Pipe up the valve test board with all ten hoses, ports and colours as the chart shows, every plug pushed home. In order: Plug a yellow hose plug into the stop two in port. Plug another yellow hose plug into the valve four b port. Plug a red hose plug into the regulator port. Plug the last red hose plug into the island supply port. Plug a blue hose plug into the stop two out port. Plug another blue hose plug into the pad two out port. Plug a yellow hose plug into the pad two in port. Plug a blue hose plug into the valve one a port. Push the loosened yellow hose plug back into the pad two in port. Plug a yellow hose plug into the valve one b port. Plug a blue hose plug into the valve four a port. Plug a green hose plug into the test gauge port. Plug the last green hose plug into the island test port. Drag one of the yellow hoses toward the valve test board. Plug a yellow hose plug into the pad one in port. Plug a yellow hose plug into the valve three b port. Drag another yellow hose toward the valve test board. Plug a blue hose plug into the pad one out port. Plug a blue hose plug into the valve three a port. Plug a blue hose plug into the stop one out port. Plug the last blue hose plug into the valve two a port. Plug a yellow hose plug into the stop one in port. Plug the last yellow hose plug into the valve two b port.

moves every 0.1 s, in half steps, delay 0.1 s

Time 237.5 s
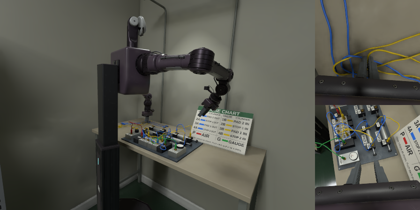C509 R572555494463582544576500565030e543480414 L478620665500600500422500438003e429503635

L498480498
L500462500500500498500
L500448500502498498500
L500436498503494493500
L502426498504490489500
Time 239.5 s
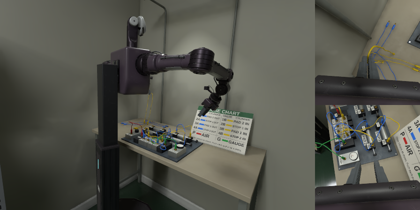C509 R572555494463582544576500565030e543480414 L484538662542588521475533409002e386478623

L505436495496486489500
L504458497497492492500
L500480498499496496500
hold
hold
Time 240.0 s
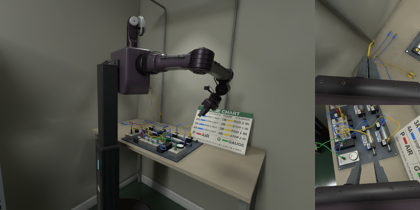C509 R572555494463582544576500565030e543480414 L486526661546586523486532406002e385478622

hold
hold
hold
hold
hold
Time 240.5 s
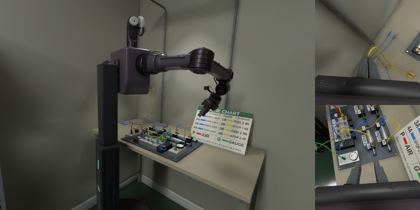C509 R572555494463582544576500565030e543480414 L486526661546586523486533407002e385478622

hold
hold
hold
hold
hold
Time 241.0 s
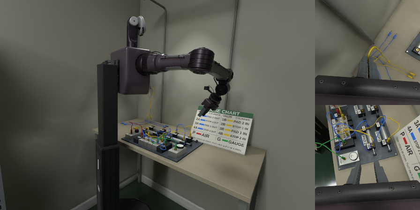C509 R572555494463582544576500565030e543480414 L486526661546586523486533407002e385478622

hold
hold
hold
hold
hold
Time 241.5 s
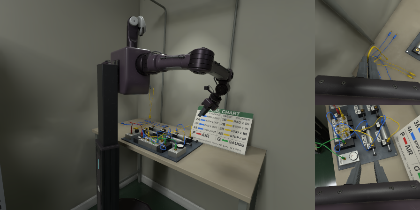C509 R572555494463582544576500565030e543480414 L486526661546586523486533407002e385478622

hold
hold
hold
hold
hold
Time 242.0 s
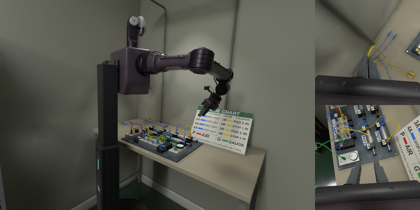C509 R572555494463582544576500565030e543480414 L486526661546586523486533407002e385478622

hold
hold
hold
hold
hold
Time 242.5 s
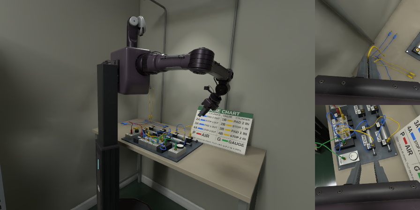C509 R572555494463582544576500565030e543480414 L486526661546586523486533407002e385478622

hold
hold
hold
hold
hold
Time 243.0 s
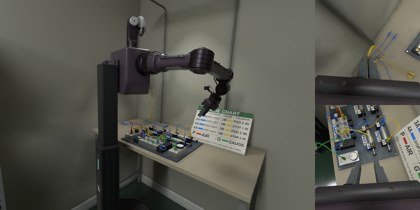C509 R572555494463582544576500565030e543480414 L486526661546586523486533407002e385478622

hold
hold
hold
hold
hold
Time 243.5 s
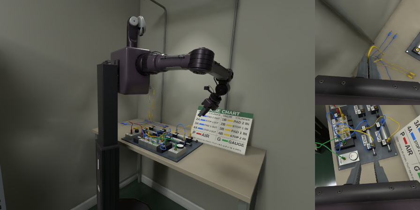C509 R572555494463582544576500565030e543480414 L486526661546586523486533407002e385478622

hold
hold
hold
hold
hold
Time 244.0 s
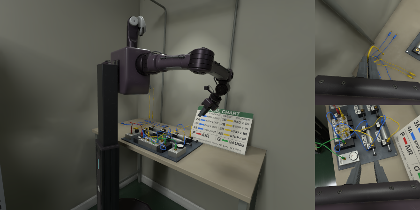C509 R572555494463582544576500565030e543480414 L486526661546586523486533407002e385478622

hold
hold
L508498490498496498500
L522500478493490495500
L540500464488484492500
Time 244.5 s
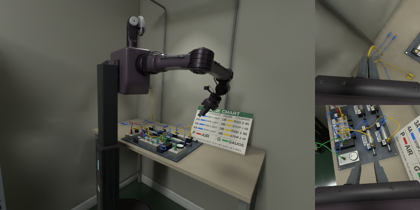C509 R572555494463582544576500565030e543480414 L487526661546586523487532406002e385478623

L554500451484478489500
L561500444481474487500
L563500444481474485500
L565500443481474485500
L565500443479474486500
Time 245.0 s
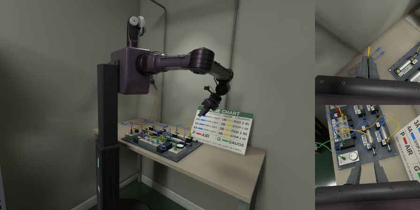C509 R572555494463582544576500565030e543480414 L503527647551584520513515402002e394479629

L563500444479474488500
L563502444479474488500
L565502443477474488500
L565500443477476488500e569504522
L563498444477476488500e568502518
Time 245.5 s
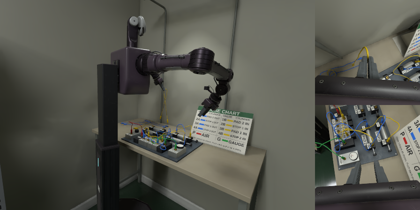C509 R572555494463582544576500565030e543480414 L522528631556581516537493407002e410481636

L563500444477474488500e572504515
L563500444477474488500
L563500444477476488500
L561502444475476488500
L561500446475476488500
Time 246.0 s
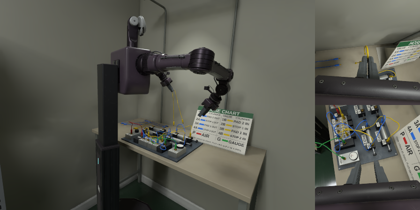C509 R572555494463582544576500565030e543480414 L539528617561578513554471421002e429483639

L563500446476476490500
L561500444476476490500
L554504449476480490500
L543512460480484491500
L524526475487488494500
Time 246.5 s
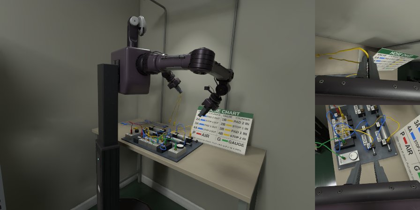C509 R572555493463582544576500565030e543480414 L556529603566575509565450444002e449486637

L504542491493494497500
L490550502e491516498
L481552510500500500500
L470550516503498506500
L459550522506498509500
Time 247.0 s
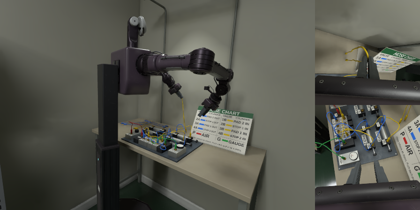C509 R572555494463582544576500565030e543481414 L558542601566574509568445451002e449492636

L448548528506498513500
L440546529505496515500
L439544532507496517500
L439546534507496517500
L441546533505496517500
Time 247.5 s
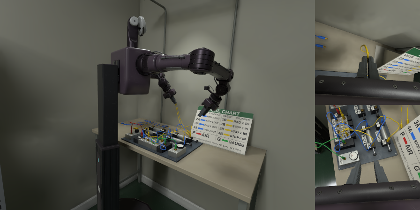C509 R572555493463582544576500565030e543481414 L545554607557581515575457450002e442494637

L441546531505498517500
L439550532505498515500
L439552534503498516500
L439554534501498516500
L437556534501498514500
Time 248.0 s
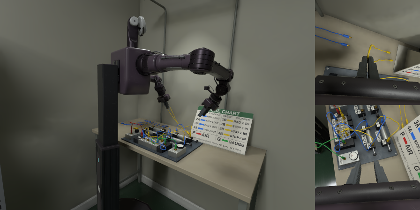C509 R572555493463582544576500565030e543481414 L528569617541589520583473451002e434495638

L437556534501498514500
L439556532499498514500e476496500
L441556531499498514500e482498499
L445558530498500513500
L444562529496500513500
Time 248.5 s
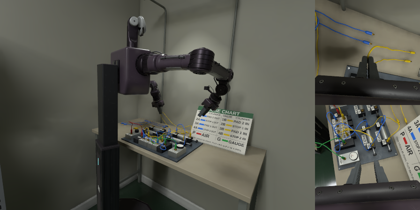C509 R572555494463582544576500565030e543481414 L512585626528594520586484452002e426495637

L446562526496498511500
L448562528496498511500
L448562528496500511500
L452560525496500511500
L455556522498500509500
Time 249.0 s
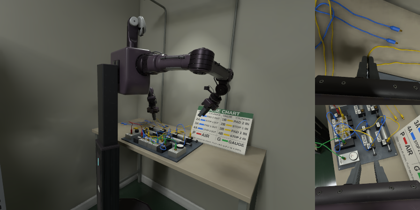C509 R572555494463582544576500565030e543481414 L497603634517597516588492453002e421498636

L461550519497500507500
L464546517495500507500
L470542514495500505500
L474538513497500505500
L479528510
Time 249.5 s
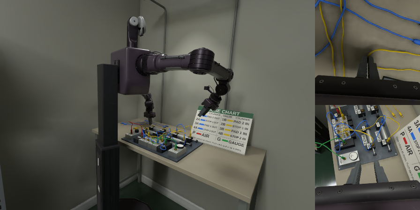C509 R572555494463582544576500565030e543481414 L488617639511599512588496453002e421501635

L489518504
L494510501
hold
hold
hold
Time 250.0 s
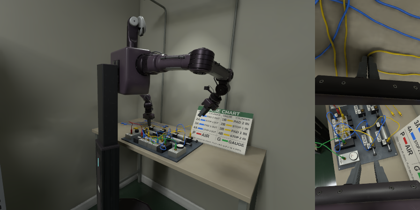C509 R572555493463582544576500565030e543481414 L486620640510599512588497453002e421503635

L498500500
hold
hold
hold
L498500500500500500517
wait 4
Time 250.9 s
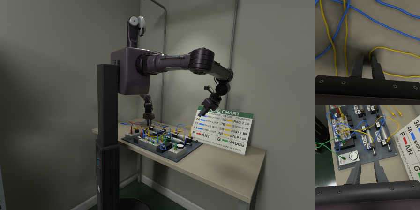C509 R572555494463582544576500565030e543481414 L486620640510599512588497453018e421503635

hold
hold
L498492498
L495480497
L495460495
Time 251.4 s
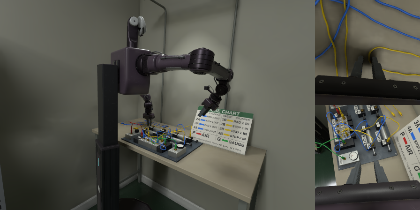C509 R572555494463582544576500565030e543481414 L486619640510599512588497453019e421502635

L496442491500504500510
L507430482498518498500
L522426478497536494500
L543434468497552492500
L561444456498564488500
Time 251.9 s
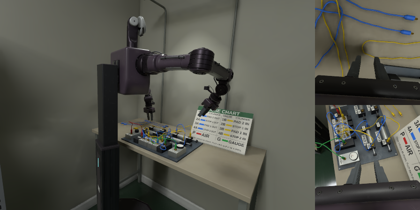C509 R572555494463582544576500565030e543481414 L489602636515599508578494437029e415495636

L578464447499570486500
L587482439501572484500
L590492437503572481500
L592492436506572479500e562514503
L592492436510572476500e563512501
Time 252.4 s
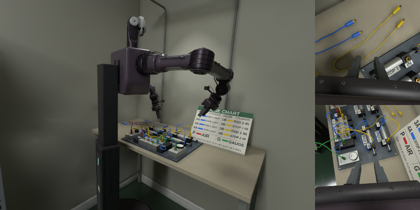C509 R572555494463582544576500565030e543481414 L513595620530595494520488403029e423497637

L590494437510568476500e562516497
L579494443510560478500e558514495
L565494456511548480500
L540496472505530485500
L514498487503514493500
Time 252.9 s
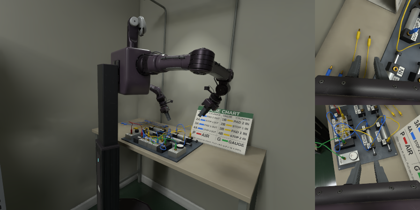C509 R572555493463582544576500565030e543481414 L534594606541590483466498406029e438500636

hold
L498498500500500498500
L498498500
hold
hold
hold
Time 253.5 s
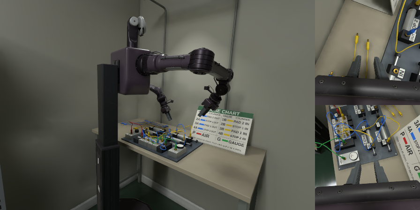C509 R572555494463582544576500565030e543481414 L536594605543588482460500408029e440500636

L496500501
L494500501
hold
hold
hold
L508512497497500492500
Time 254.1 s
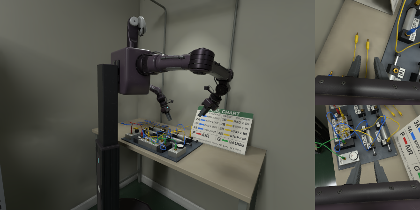C509 R572555493463582544576500565030e543481414 L536594605543588482460500408029e439500636

L517528493492500481500
L530546484486498470500
L538558483485496462500
L539562481485496460500
L538560483485496462500
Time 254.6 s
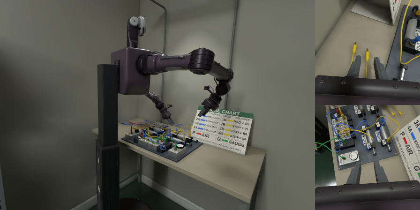C509 R572555493463582544576500565030e543481414 L543605601563574474462500408029e438509633

L530554486489498472500
L519546490495498483500
L509532494498498490500
L504522497
L500514500
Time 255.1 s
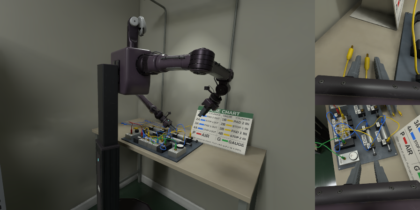C509 R572555493463582544576500565030e543481414 L550618599575559471463500407029e442523625

L498508500
hold
hold
L496502501500500500470
hold
hold
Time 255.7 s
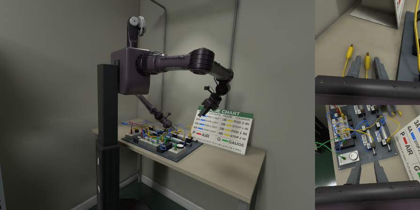C509 R572555493463582544576500565030e543481414 L550619598576558470463500407029e443524624

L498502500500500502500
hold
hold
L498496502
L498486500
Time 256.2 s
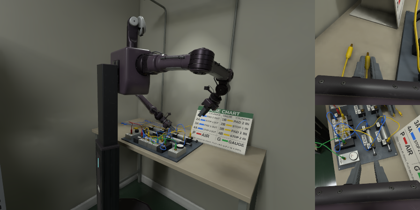C509 R572555493463582544576500565030e543481414 L550619598575559470463500407011e443524624

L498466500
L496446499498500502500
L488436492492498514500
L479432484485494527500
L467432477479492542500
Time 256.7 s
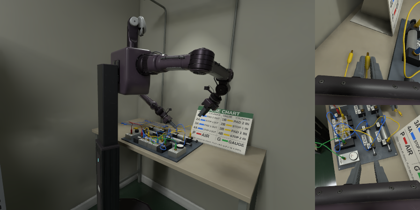C509 R572555493463582544576500565030e543481414 L548607597571563469465494406012e440518629

L460430473475490553500
L456430469476486559500
L453428468481484562500
L451430468483482564500e556460504
L450430469488480565500e565462498
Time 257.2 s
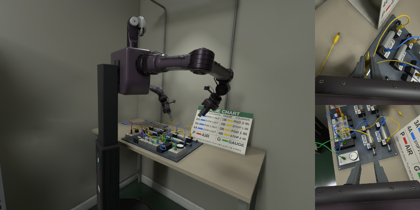C509 R572555494463582544576500565030e543481414 L538588590538584461490463408011e442505634

L445442465491478565500e570470491
L435462457495478564500e570480485
L427478448500478565500e574470482
L421490443504478564500e579464477
L421502447508478564500e582466469
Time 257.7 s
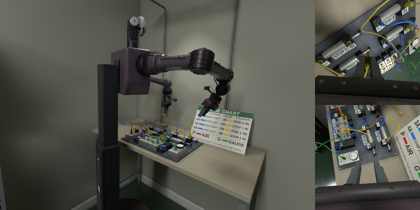C509 R572555493463582544576500565030e543481414 L521577578492592460532465412011e458496633

L426516451512478563500e586472458
L440532460514482554500e585480452
L456548473514486542500e578492447
L473560487509490529500e560506450
L487564496504496513500e539514460
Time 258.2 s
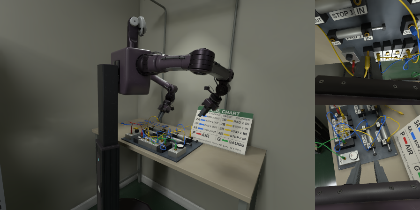C509 R572555493463582544576500565030e543481414 L506584568456583465556495417011e478490622

L492560499e527522471
L496548501
L496534501
L496520501
L498508500
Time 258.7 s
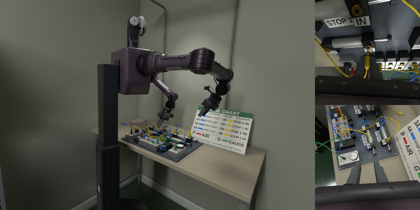C509 R572555494463582544576500565030e543480414 L505599567452581466558500418011e485495615

hold
hold
hold
L496488501
L498474500
L503460504497502496500
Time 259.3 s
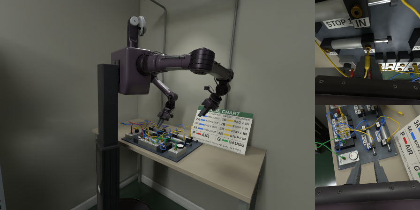C509 R572555493463582544576500565030e543480414 L505599567452581466558500418011e485495615

L512454510496508489500
L533464524491520475500
L554478537487530462500
L565488545485538452500
L574492551488544447500
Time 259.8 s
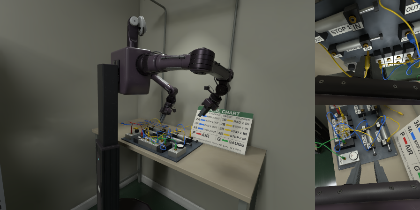C509 R572555493463582544576500565030e543480414 L513590572463587467544485412011e481487620

L577494553492546447500
L576496551496548446500
L572506548500548445500e487482508
L567518545504548446500
L558538538507548448500e489520508
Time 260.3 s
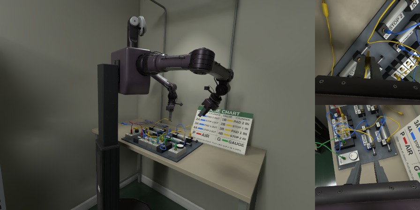C509 R572555493463582544576500565030e543481414 L534590586495595471490470405011e477480624

L549554532511546451500e487546508
L540564527514542455500e492550503
L533566524513536461500e497550496
L519564515509522474500e501556492
L507560507506510487500e504554487
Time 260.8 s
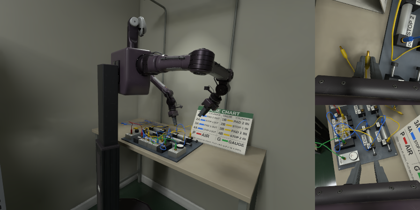C509 R572555494463582544576500565030e543481413 L547602594523594476446492416011e474489625

L500556500
L498546498
L496532499
L494522501
L496512501
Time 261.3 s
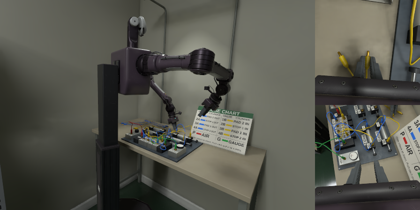C509 R572555493463582544576500565030e543481413 L549618596529593477439500421011e475500622

L496506499500500500515
hold
hold
L498502500
L498498500500500498500
